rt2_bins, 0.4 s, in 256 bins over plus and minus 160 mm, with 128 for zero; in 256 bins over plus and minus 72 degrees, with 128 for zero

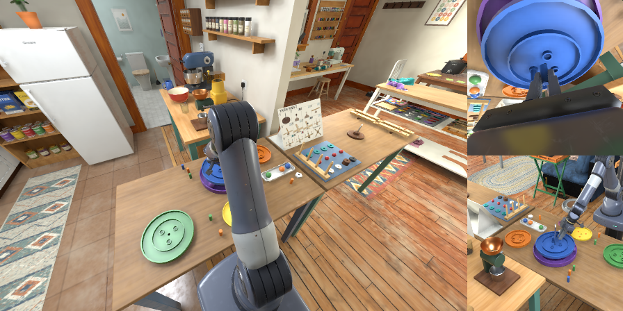R 581 -134 126, 37 -31 -88, 64 77 -1, 14. Base. Head -30 42. Camera 14 112 749, 64 -37 -67, -49 -87 0

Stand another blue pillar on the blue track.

0 134 134 123 128 127 125 254 128 128 128 128 128
